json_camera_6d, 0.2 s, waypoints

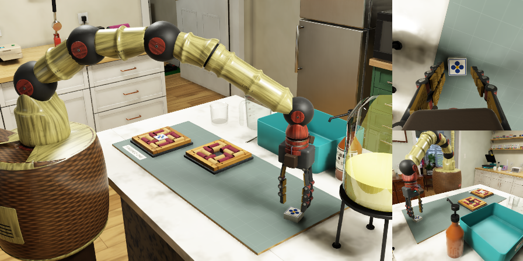R 288 203 1408, 4 92 40, -82 -20 54, 58. Base. Camera 832, -5 -92 -40
{"arm": {"position": [0.288, 0.203, 1.408], "rotation": [-0.570, 0.351, -0.743, -0.821, -0.198, 0.536], "gripper": 0.058}, "base": [0.000, 0.000, 0.000]}

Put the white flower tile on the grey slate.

{"arm": {"position": [0.290, 0.207, 1.407], "rotation": [-0.578, 0.348, -0.738, -0.814, -0.194, 0.547], "gripper": 0.058}, "base": [0.000, 0.000, 0.000]}
